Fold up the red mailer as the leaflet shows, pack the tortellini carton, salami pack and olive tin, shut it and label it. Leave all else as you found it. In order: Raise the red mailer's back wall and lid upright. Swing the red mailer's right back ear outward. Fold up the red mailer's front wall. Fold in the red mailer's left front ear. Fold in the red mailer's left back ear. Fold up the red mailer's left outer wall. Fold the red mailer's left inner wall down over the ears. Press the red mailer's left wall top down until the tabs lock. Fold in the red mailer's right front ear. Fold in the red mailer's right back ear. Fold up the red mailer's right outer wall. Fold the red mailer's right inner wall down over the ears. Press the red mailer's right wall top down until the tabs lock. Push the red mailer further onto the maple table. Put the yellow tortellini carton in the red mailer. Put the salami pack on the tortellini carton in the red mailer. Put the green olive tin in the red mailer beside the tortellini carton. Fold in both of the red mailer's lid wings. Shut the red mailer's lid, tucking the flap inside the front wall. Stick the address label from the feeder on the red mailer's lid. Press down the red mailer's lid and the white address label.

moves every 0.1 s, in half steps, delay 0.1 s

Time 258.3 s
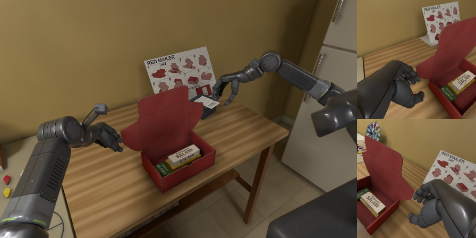C535 R540606438463589473426489567033t515522624i521570625m504570626r487571622l472573609e639596399 L449615384556580519534498406026t515473624i521433625m504432625r487430622l472427609e440595276

R476486527477522514500t500502500i500499500m499500500 L473478524516492465500e500508514
R477486528477522514500t500504500i500497500m500499500 L472480522516492465500
R476486527476522513500t500499500i500501500m500501500 L473480524514492466500
R476486527476522513500t500499500i500501500 L474482525513494465500
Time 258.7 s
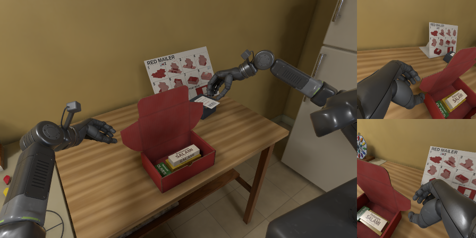C535 R534604444450579465439496579028t515525624i521568625m504569625r487570622l472572609e633596400 L443610390573561531539499408030t515475624i521431625m504431625r487430622l472428609e440597280

R479488524477520511500 L476482524513494468500
R489492514487512507500 L486488514509496480500
hold
R503496497
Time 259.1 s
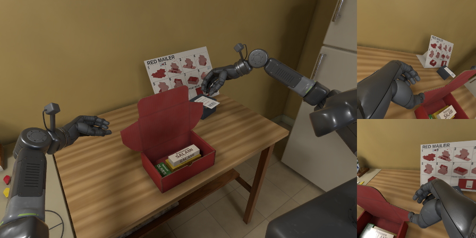C535 R529602448441571462448503585030t515524624i521569625m504570625r487570622l472572609e630596400 L439607394582543537542498409030t515476624i521431625m504431625r487430622l472428609e440600283

hold
hold
hold
L503498500
